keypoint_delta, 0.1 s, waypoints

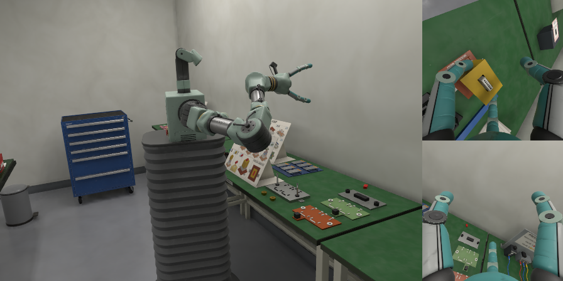R 376 116 1378, 88 7 47, 47 -3 -88, 142, tips 0 -82 147, 71 41 147, -71 41 147. L -1 584 2397, -26 76 60, -30 -65 69, 90, tips 0 62 147, 42 -25 152, -42 -24 152. Base. Camera 1504, -1 24 97, 100 6 0

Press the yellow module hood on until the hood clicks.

R500500499500500500500501500 L501495500502511489494491509t500500500i494504500m506502500 B500501501
